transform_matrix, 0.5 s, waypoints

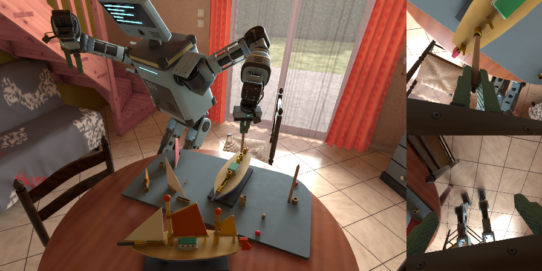R 476 -114 463, 0 0 -100, 0 -100 0, 110. L 65 582 254, -18 -19 -97, 73 -68 0, 10. Base. Camera 858 1113 779, -61 -60 -51, -71 71 1
right matrix: 1.000 0.002 0.002 0.476 0.002 -1.000 0.001 -0.114 0.002 -0.001 -1.000 0.463; gripper: 0.110
left matrix: 0.656 0.733 -0.178 0.065 0.709 -0.680 -0.188 0.582 -0.259 -0.002 -0.966 0.254; gripper: 0.010
base: 0.000 0.000 0.000

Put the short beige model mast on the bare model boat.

right matrix: 1.000 0.002 0.002 0.476 0.002 -1.000 0.000 -0.114 0.002 0.000 -1.000 0.463
left matrix: 0.656 0.734 -0.178 0.064 0.709 -0.680 -0.188 0.581 -0.259 -0.002 -0.966 0.239; gripper: 0.000
